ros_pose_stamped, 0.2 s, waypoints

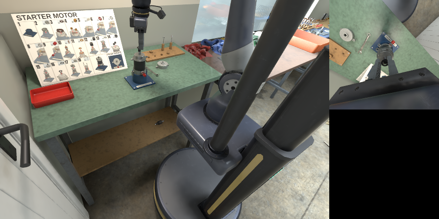R 444 204 1039, -1 0 -100, -87 50 1, 22. Base. Camera -227 519 1353, 59 -43 -69, -51 -85 9
pose: {position: {x: 0.4437, y: 0.2045, z: 1.0386}, orientation: {x: 0.502, y: -0.865, z: -0.004, w: 0.002}}
gripper: {position: 0.0215}
base: {forward: 0.0000, left: 0.0000, turn_left: 0.000}

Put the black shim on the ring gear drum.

pose: {position: {x: 0.4435, y: 0.2040, z: 1.0360}, orientation: {x: 0.505, y: -0.863, z: -0.003, w: -0.002}}
gripper: {position: 0.0152}
